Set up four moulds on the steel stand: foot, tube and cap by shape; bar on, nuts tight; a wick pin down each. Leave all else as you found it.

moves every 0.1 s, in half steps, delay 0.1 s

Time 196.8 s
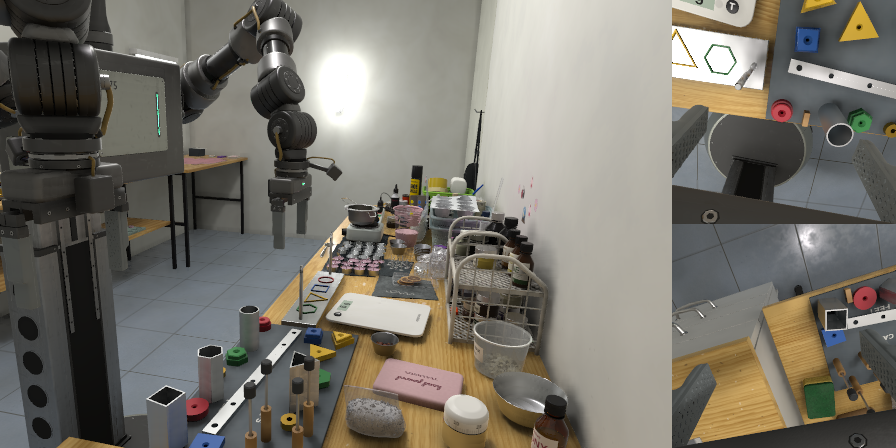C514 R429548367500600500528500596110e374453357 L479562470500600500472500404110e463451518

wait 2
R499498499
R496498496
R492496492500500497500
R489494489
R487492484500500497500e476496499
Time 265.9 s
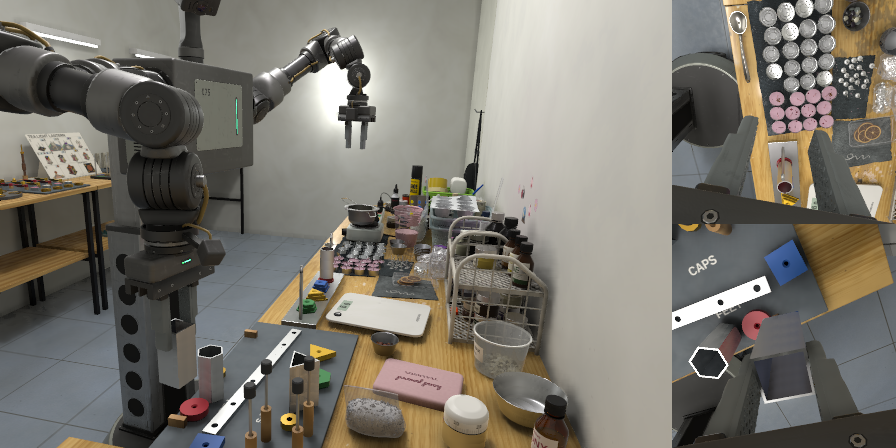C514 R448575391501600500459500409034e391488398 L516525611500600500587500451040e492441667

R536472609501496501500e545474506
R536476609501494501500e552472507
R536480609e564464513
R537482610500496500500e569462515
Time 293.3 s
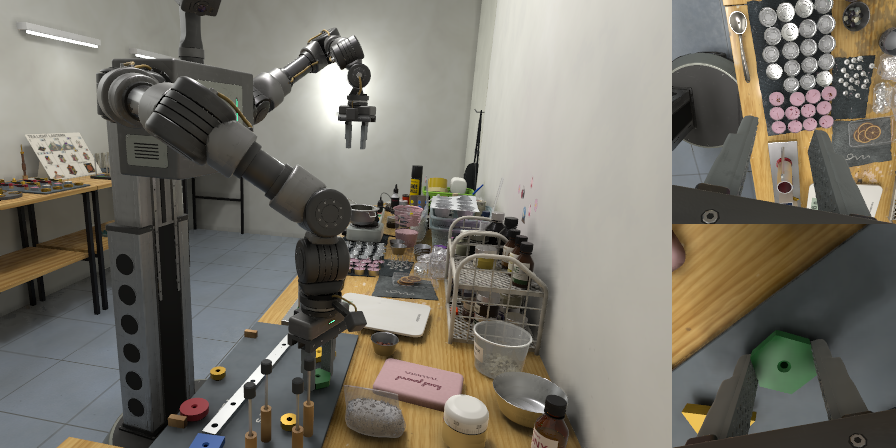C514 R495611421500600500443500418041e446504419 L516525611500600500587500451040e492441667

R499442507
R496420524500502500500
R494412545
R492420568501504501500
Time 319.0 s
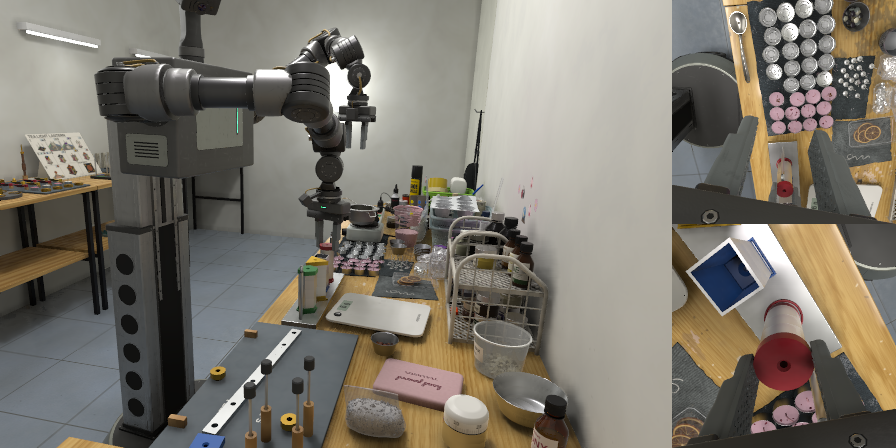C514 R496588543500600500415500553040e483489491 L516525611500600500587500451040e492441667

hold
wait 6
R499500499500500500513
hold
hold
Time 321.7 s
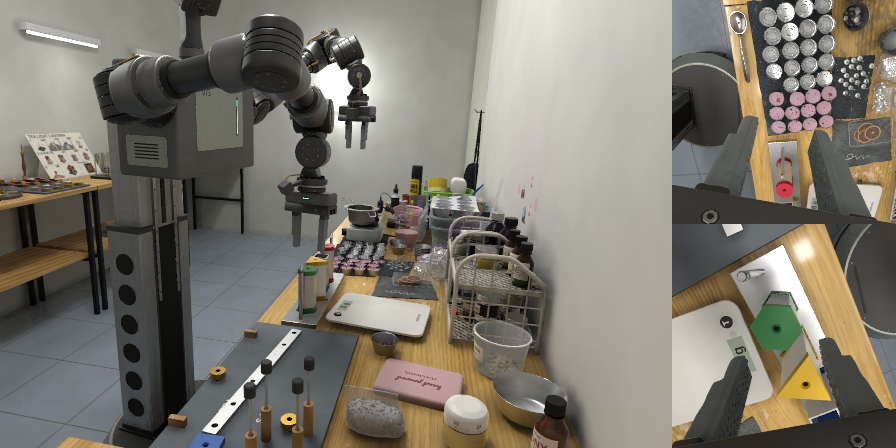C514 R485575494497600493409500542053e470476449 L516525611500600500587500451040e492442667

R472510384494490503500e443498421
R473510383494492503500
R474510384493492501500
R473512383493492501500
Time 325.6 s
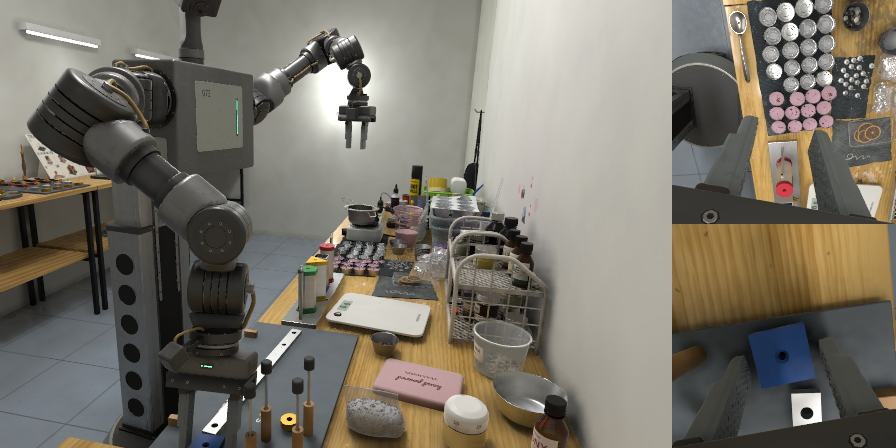C514 R459611379496597474401500514053e416504403 L516525611500600500587500451040e491442667

R499500501500500500461
hold
R500486500
R500464500
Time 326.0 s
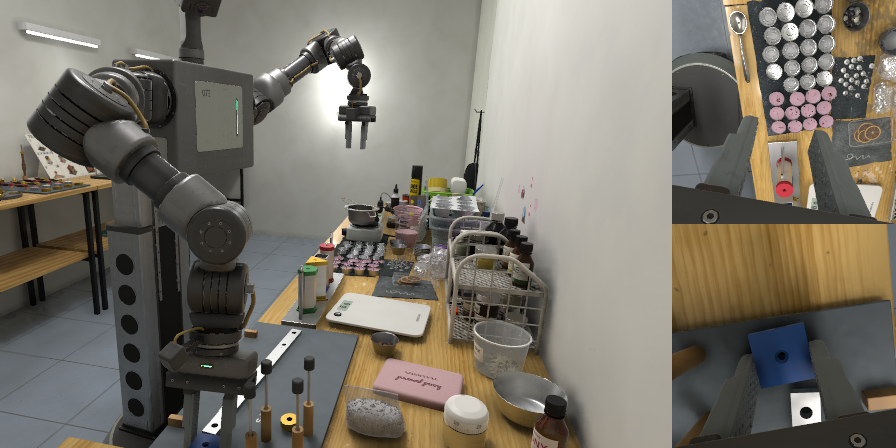C514 R459611380496597474401500514039e415503403 L516525611500600500587500451040e491442667

R503436506
R504414518e480448492
R510412544
R516430575
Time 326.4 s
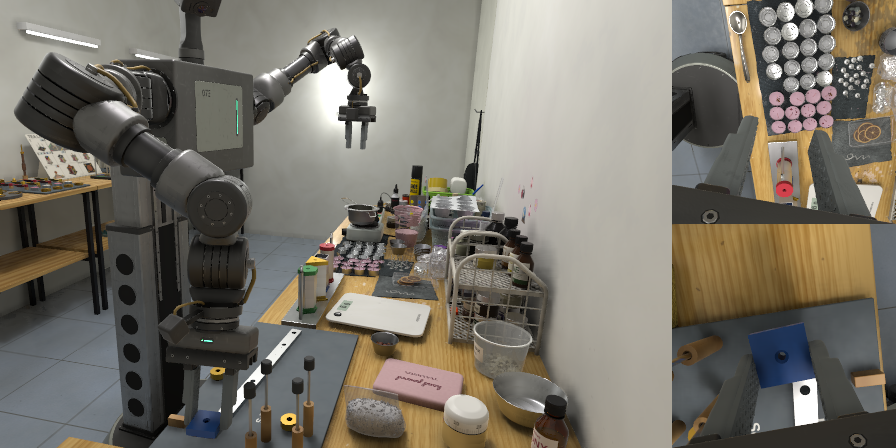C514 R460600381497597474401500514039e412497401 L516525611500600500587500451040e491442667

R523448599
R526462607499502501500
R528468610e554478517
R527472612501502501500e572468527
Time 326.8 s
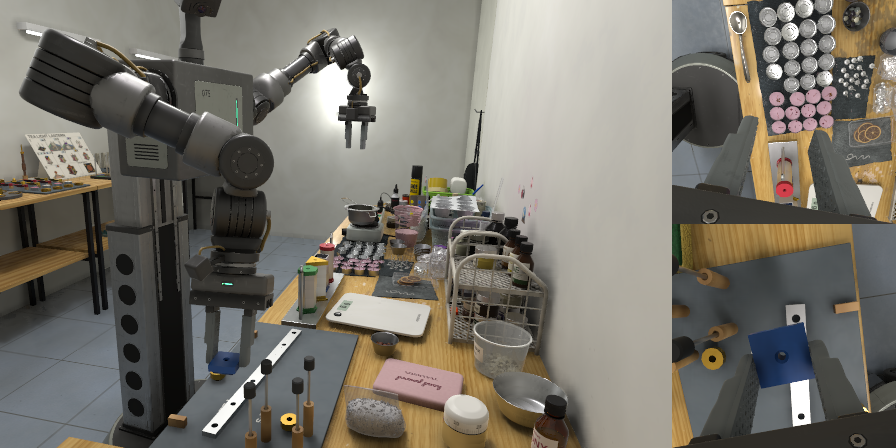C514 R463588398497596474401501514039e416491402 L516525611500600500587500451040e491442667

R527474615e578464532
R526476616501502501500e584454541
R526476613e585460548
R526476613e589460558
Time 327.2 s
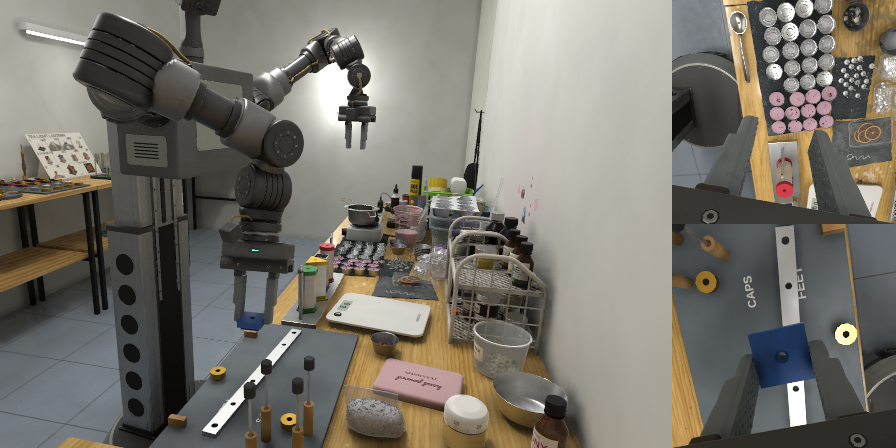C514 R469582421496596474401500515039e431484409 L516525611500600500587500451040e492442667

R526478613501502501500e591462568
R526480613e588468573
R526482613e585468582
R526482613500502500500e582466590
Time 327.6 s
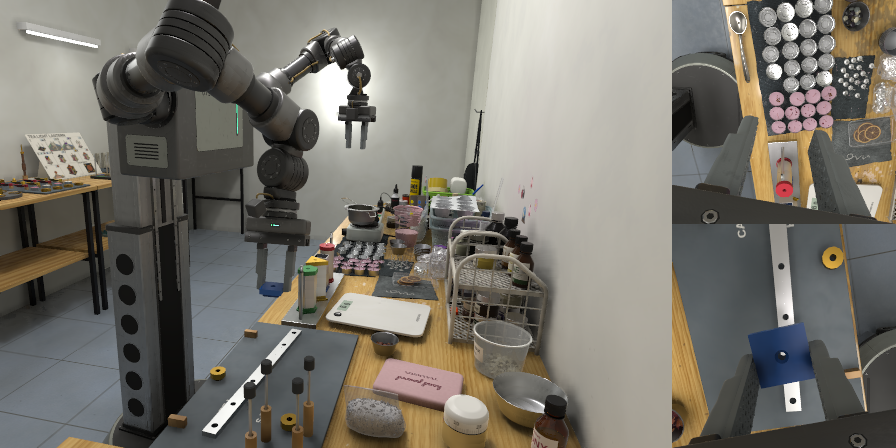C514 R474578444495596474401500517039e449477422 L516525611500600500587500451040e492442667

R526484613e575474592
R526486613e567486589
R527486615e562480602
R527486615501502499500e555472609
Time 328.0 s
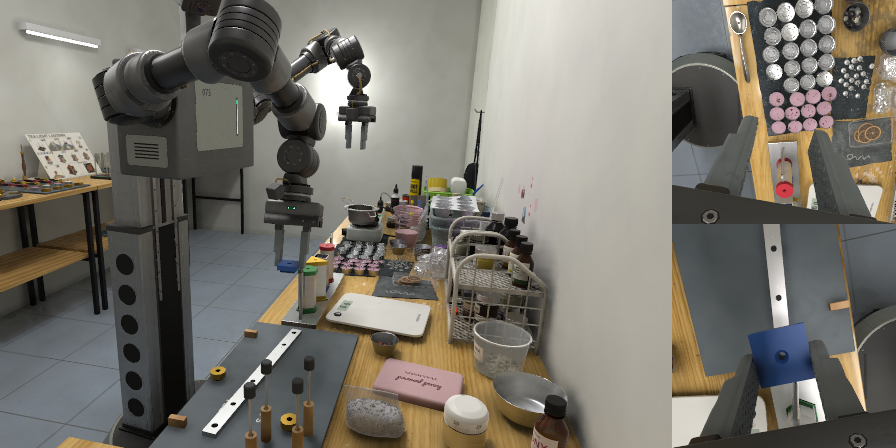C514 R480574470495596474402500518039e467470446 L516525611500600500587500451040e492441667

R527488615e547478606
R526488613e540492602
R526492613501502501500e536502600
R526494613
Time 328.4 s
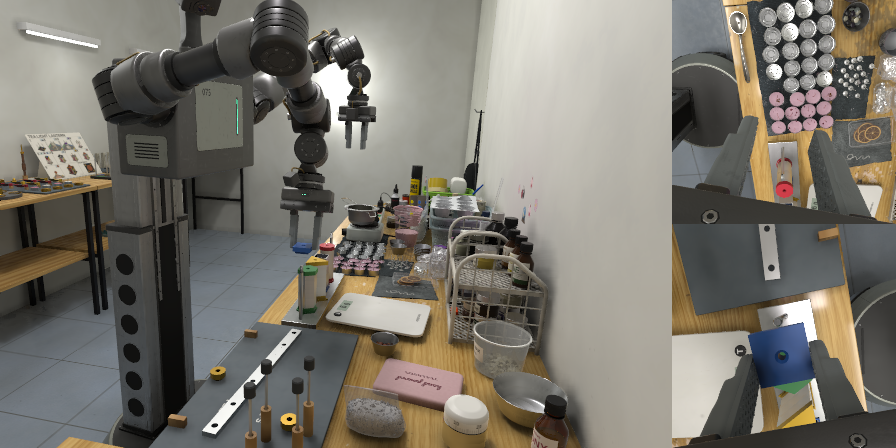C514 R485572490495596474402500519039e474468462 L516525611500600500587500451040e492441667

R527498612
R527500615501502499500
R524514606
R520536593
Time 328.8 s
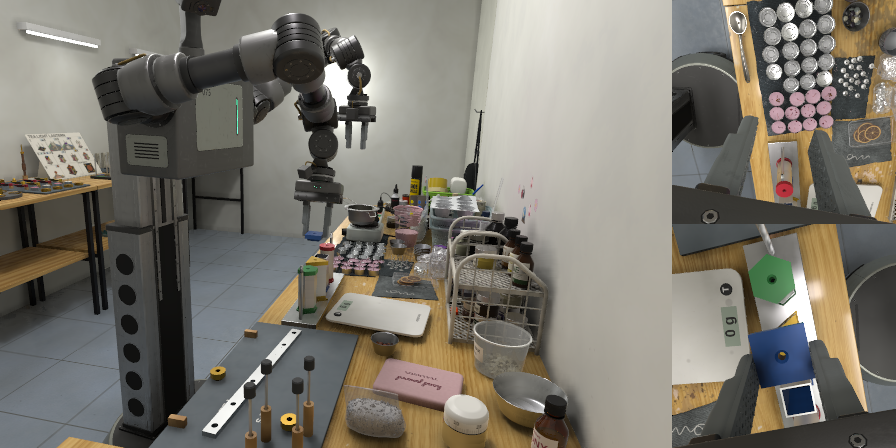C514 R490571513494597474402500520039e480470483 L516525611500600500587500451040e492441667

R514554565e510544572
R509562531
R503548506
R500526497
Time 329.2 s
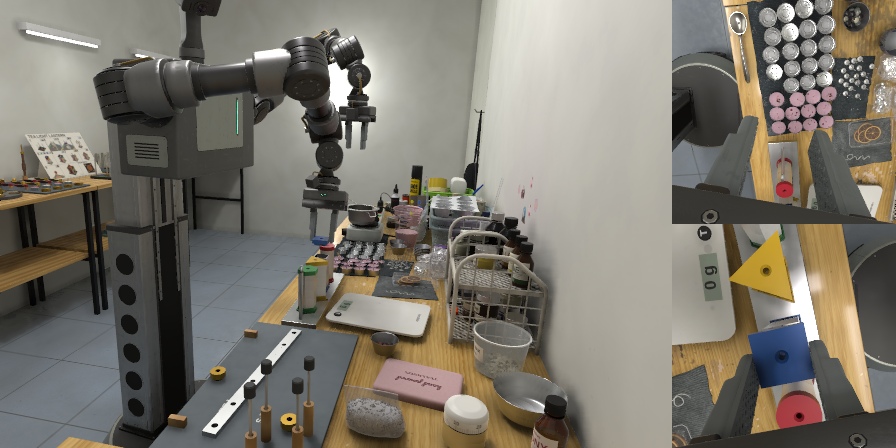C514 R493581528494596474402500520039e482478498 L516525611500600500587500451040e492442667

R500506497500500500500
hold
hold
R500506500
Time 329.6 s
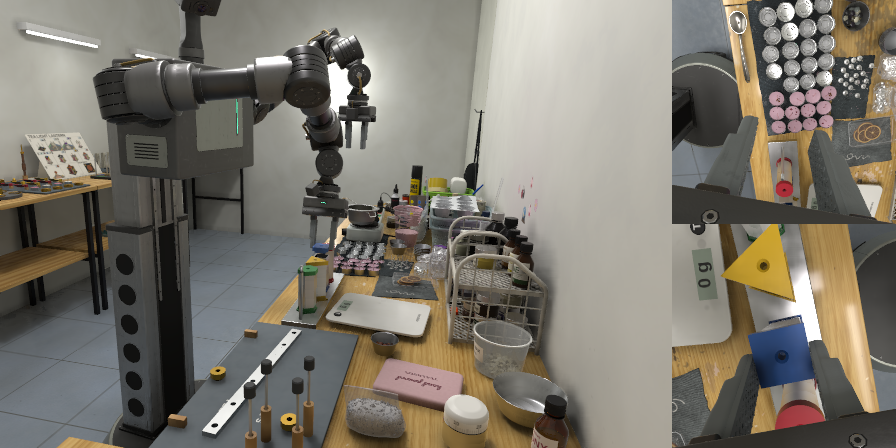C514 R493584527495597475402500521039e482481498 L516525611500600500587500451040e492442667

R499512499
R499514499
R499512499
R500514500
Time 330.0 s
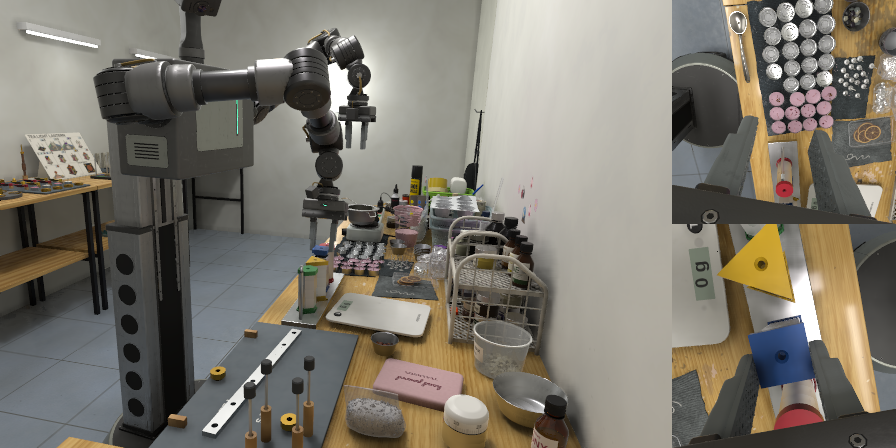C514 R493586527494597474402500520039e483482498 L516525611500600500587500451040e492442667

R500516500
hold
R500502500
R500500500501502499500
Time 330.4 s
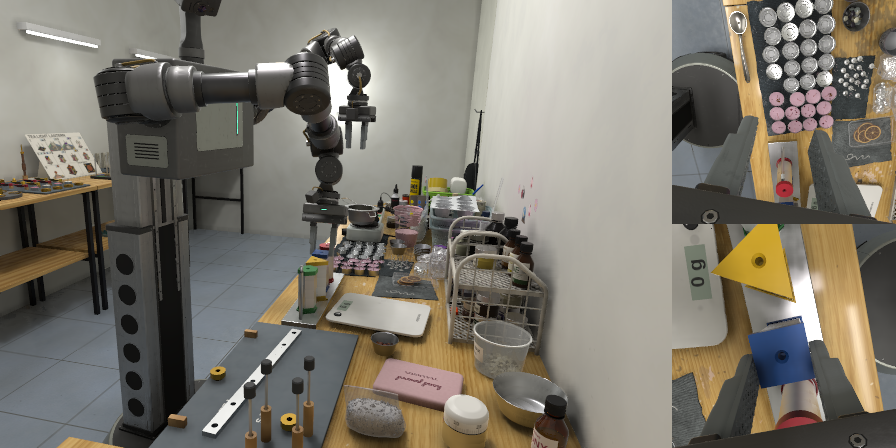C514 R493588527495596474402500520039e483484498 L516525611500600500587500451040e492442667

hold
R500500500500500500500
hold
hold
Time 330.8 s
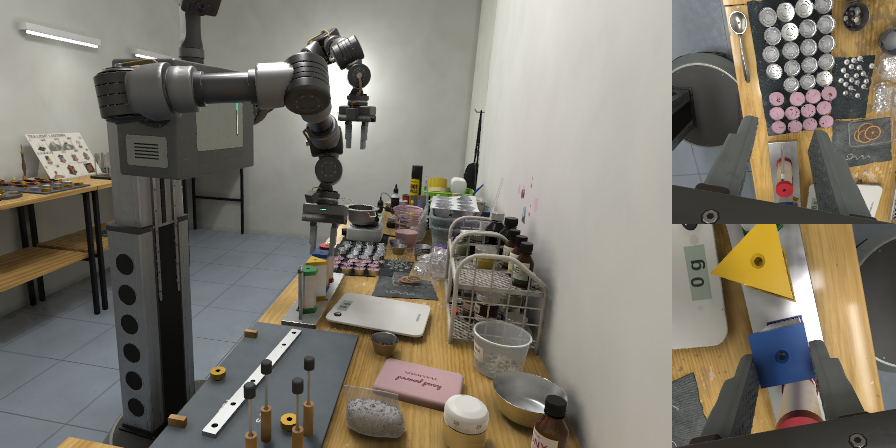C514 R493588527495597475402500521039e483484498 L516525611500600500587500451040e492442667

R500500500500500500510
hold
hold
hold
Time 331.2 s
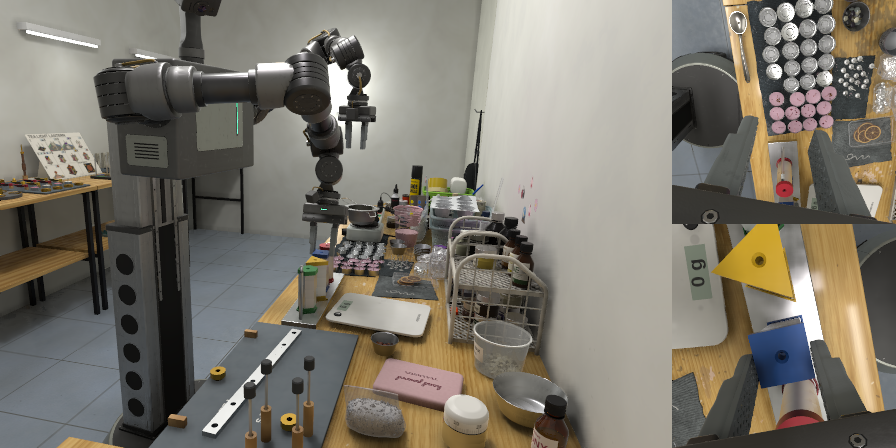C514 R493588527495597474402500521048e483484498 L516525611500600500587500451040e492442667

R497488500
R497466500
R496446482501500499500
R490438451504502499500
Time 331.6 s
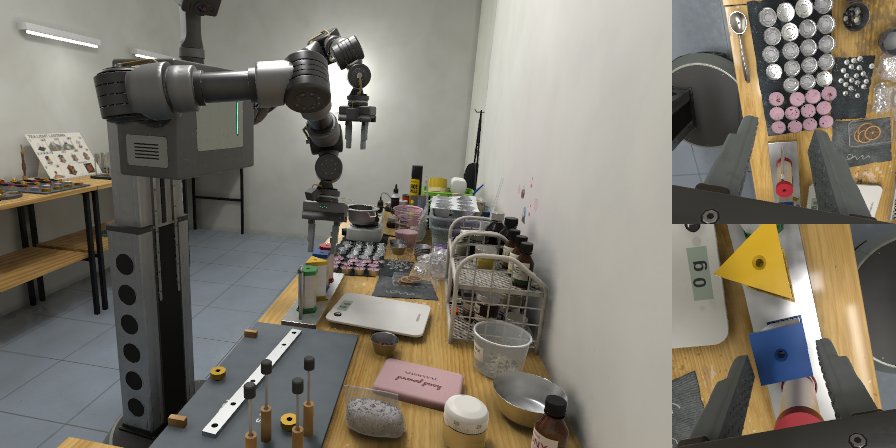C514 R493584527495597475402500521049e482480496 L516525611500600500587500451040e492442667

R481446417507502499500e486446401
R476466397507502499500
R472482387507504499500
R473492385508504500500
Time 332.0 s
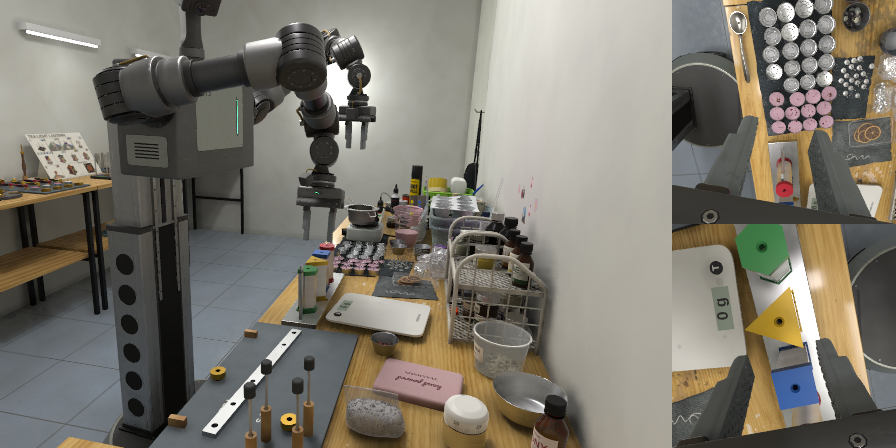C514 R489575510496598479402501522049e479471474 L516525611500600500587500451040e492442667

R474496387508504500500
R473500385507502499500e449492378
R473504385508502497500e439494380
R473506385508502497500e432500387
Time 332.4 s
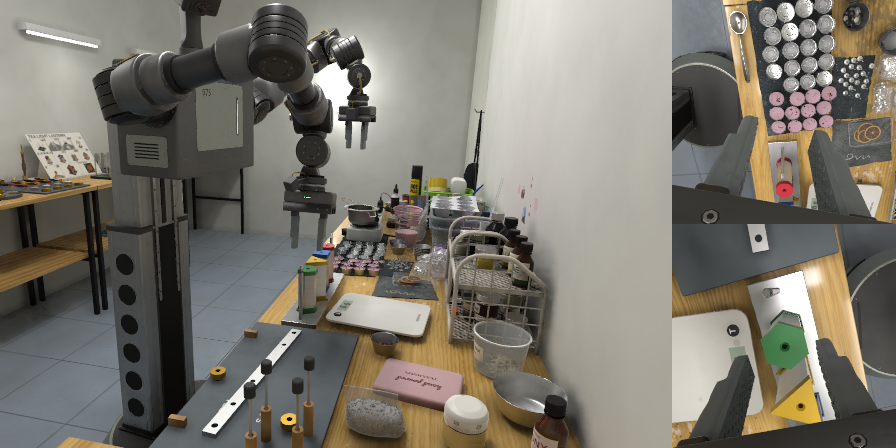C514 R485574490496599484403500524049e472470454 L516525611500600500587500451040e492442667

R473508385507504499500e423506387
R473510385507504499500e412522384
R473514385508504497500e404536390
R472518387508502497500
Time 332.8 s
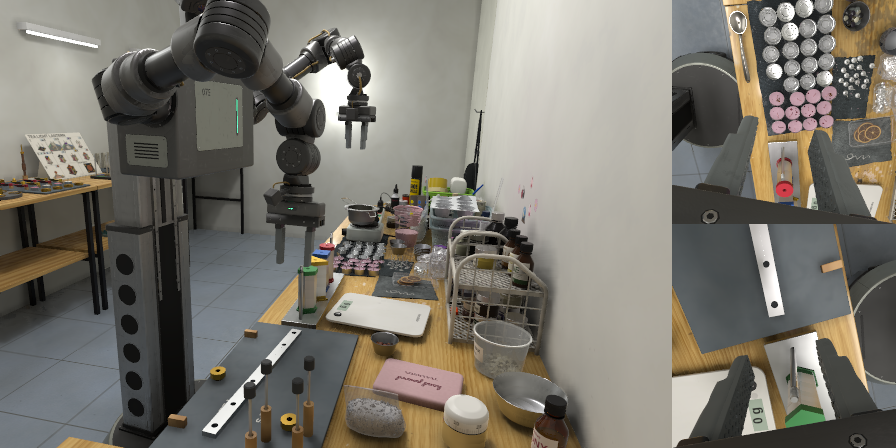C514 R479576467497599490403500526049e456472430 L516525611500600500587500451040e492442667

R472520387507502499500
R473524388507502499500e397540425
R476530394507504499500e404546438
R477542395506504497500e414556451
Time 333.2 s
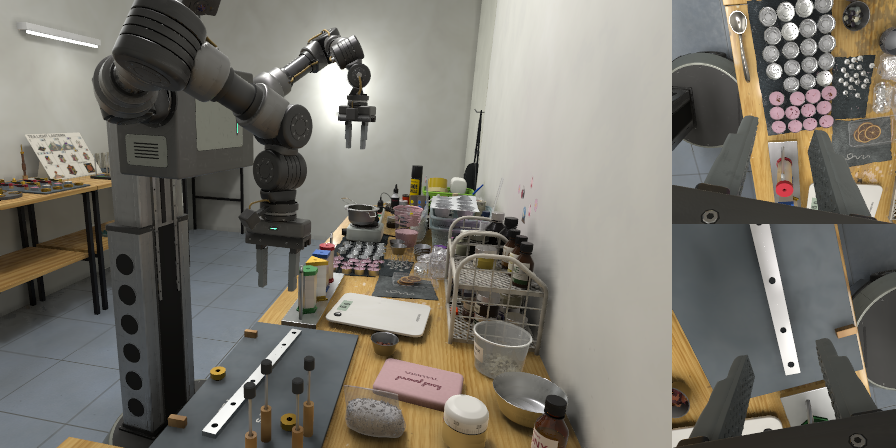C514 R474580444499600496404500528049e436479412 L516525611500600500587500451040e492442667

R481564417504502499500e442560468
R489590452e480562486
R497600483501500499500
R501586499
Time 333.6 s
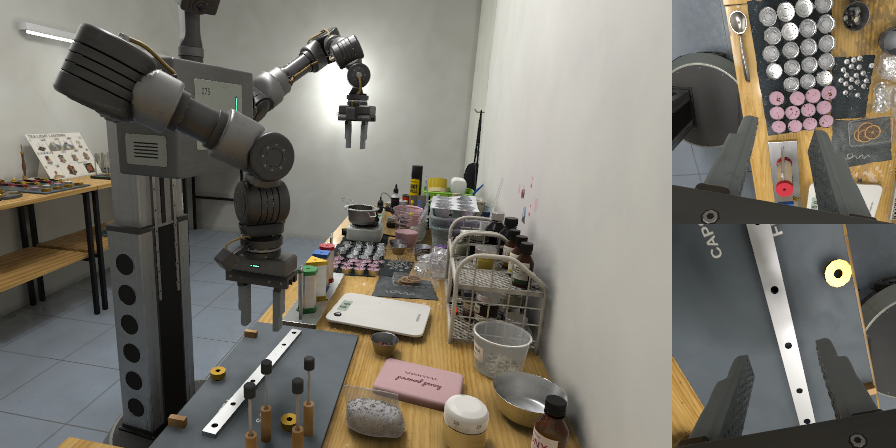C514 R470595427499600500404499529049e424494405 L515525611500600500587500451040e492442667

R501554501
R500524503
hold
hold
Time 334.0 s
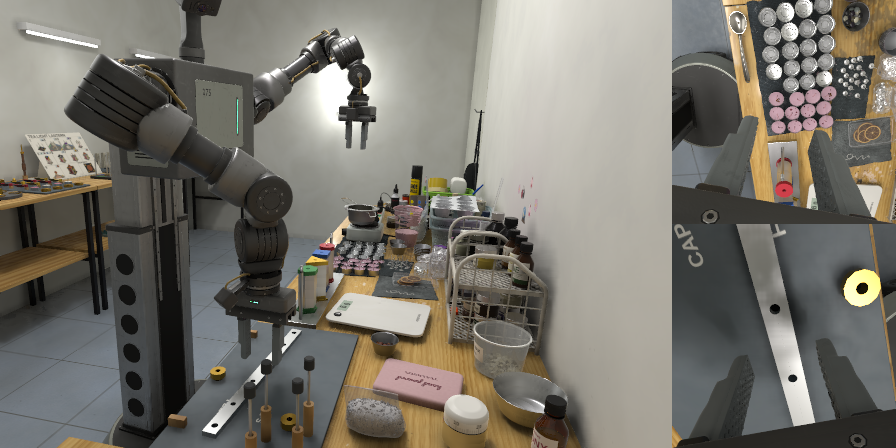C514 R470605427500600500404500529049e426499406 L516525611500600500587500451040e492442667

R500500500
R500502500
R500516500
R500530500
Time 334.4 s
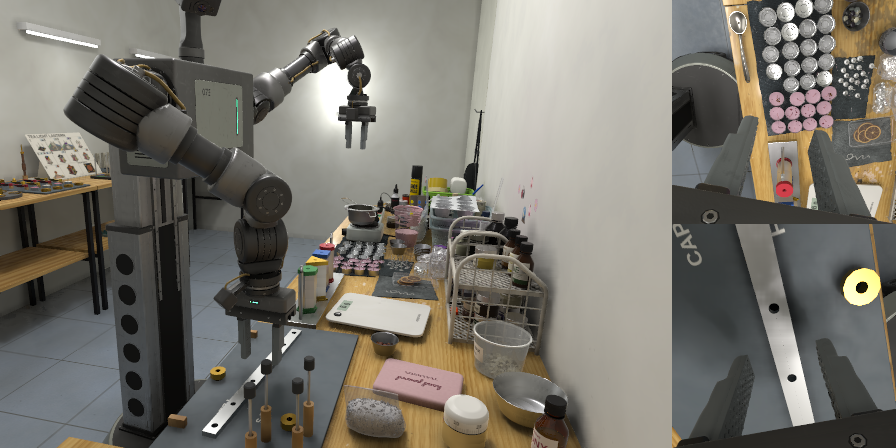C514 R470605427500600500404500529049e425499406 L516525611500600500587500451040e492442667

R500536500
R500530500
R500518500
R500506500
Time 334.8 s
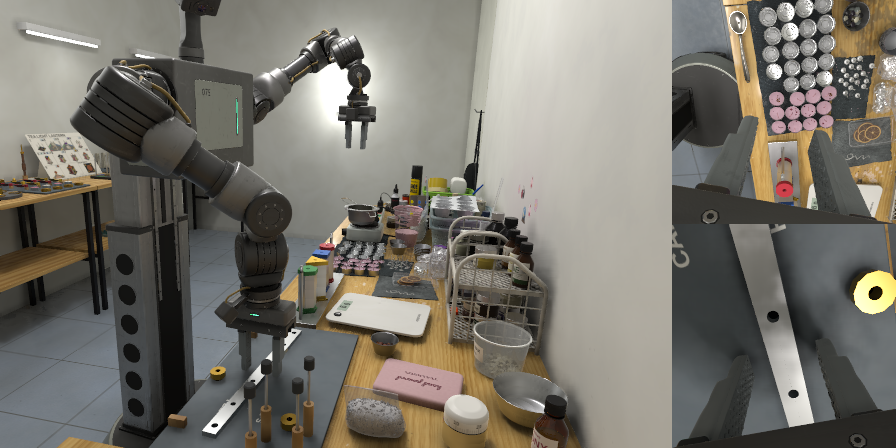C514 R470612427500600500404500529049e427503407 L516525611500600500587500451040e492442667

hold
hold
R500500500500500500460
R500500500499500501460
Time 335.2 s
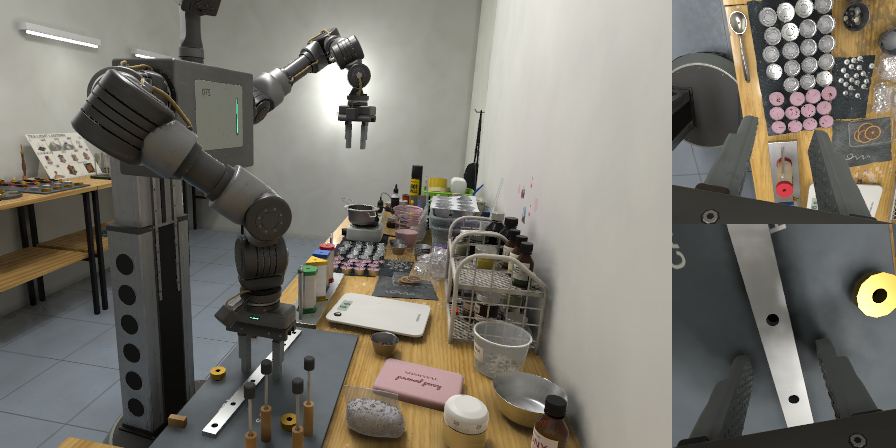C514 R470612427500600500404500529044e427503407 L516525611500600500587500451040e492442667

R500500500499500501460
R500498500500500500471
hold
hold
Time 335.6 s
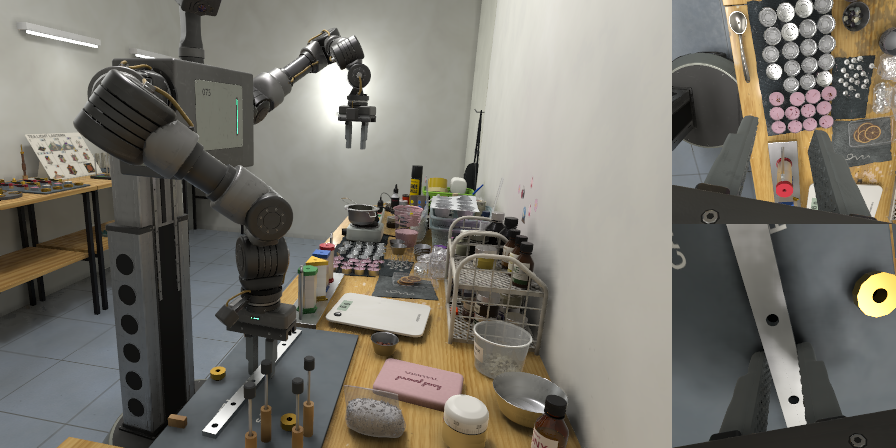C514 R470612427500600500404500529022e427503407 L516525611500600500587500451040e492442667

R500488500
R500466500
R500434500e489456492
R500406500
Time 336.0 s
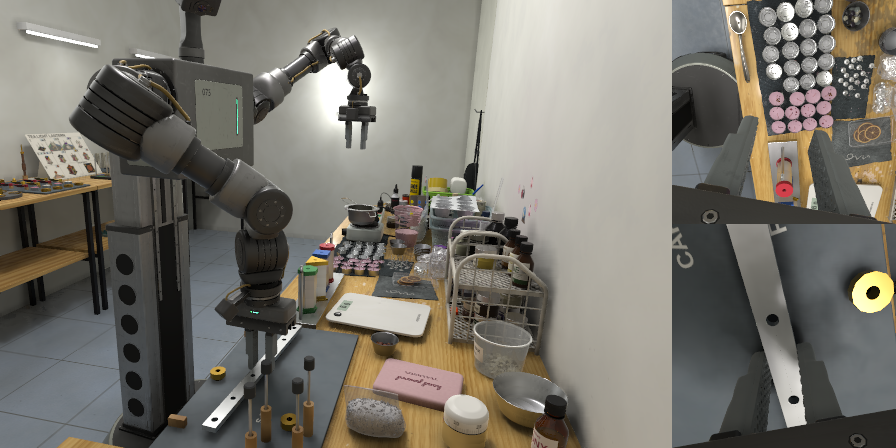C514 R470608427500600500404500529022e427502407 L516525611500600500587500451040e492442667

R499390501
R499384501
R503392514
R510408541e513446510
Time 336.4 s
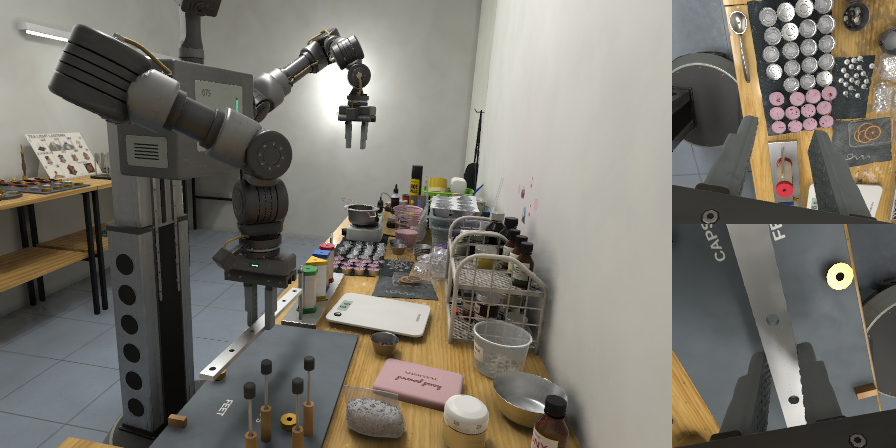C514 R470586427500600500404500529022e422490404 L516525611500600500587500451040e492442667

R517432574500498500500e537454520
R523454596500496500500
R526472607
R527482612500496500500
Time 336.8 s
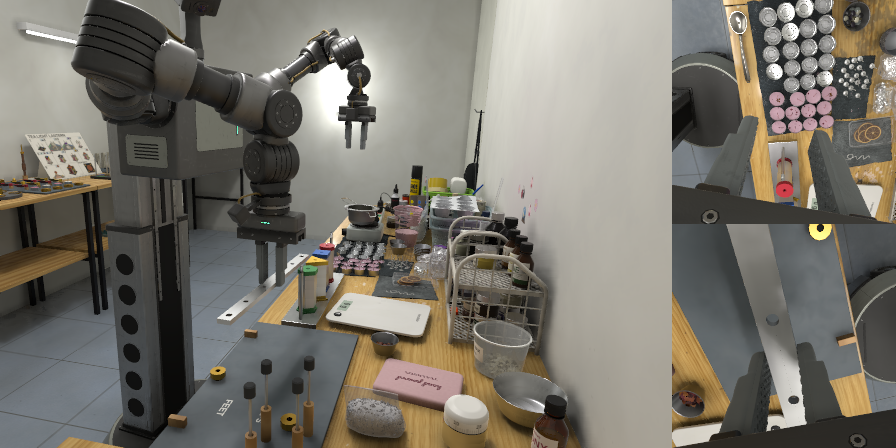C514 R473574442500600500404501528022e427481408 L516525611500600500587500451040e492442667

R526488610501496501500
R527492612501496501500e588486562
R526494613
R526494613500496500500
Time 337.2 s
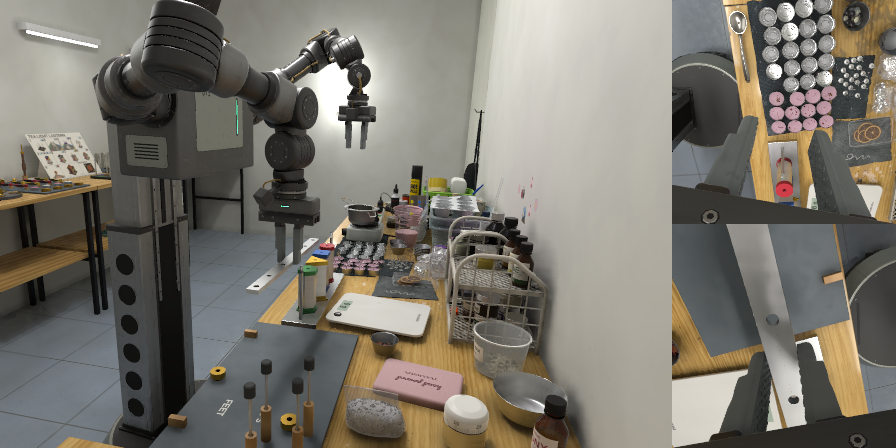C514 R479572465500600500403500526022e445478418 L516525611500600500587500451040e492442667

R526496613
R527500612501496499500
R526504610501496499500
R526504610501496499500e567502597
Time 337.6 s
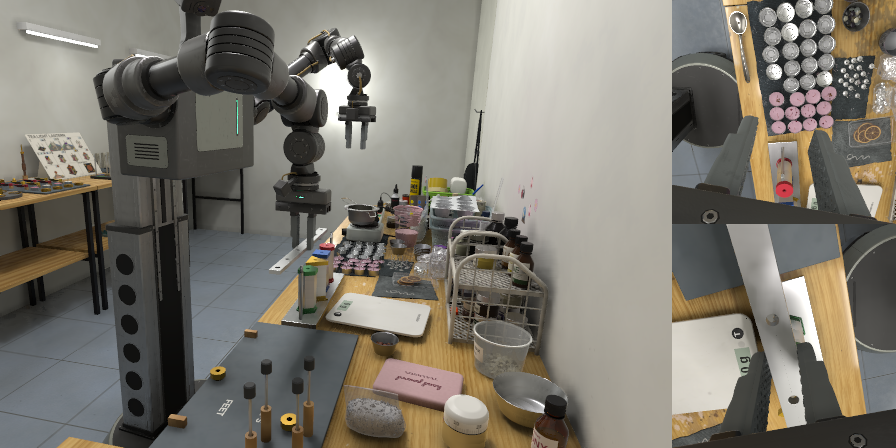C514 R485571490500600500403500523022e465479439 L516525611500600500587500451040e492442667

R526508610500496500500e562504602
R526512610e555512600
R521516598501498501500e543518585
R517520574501498499500e530518569
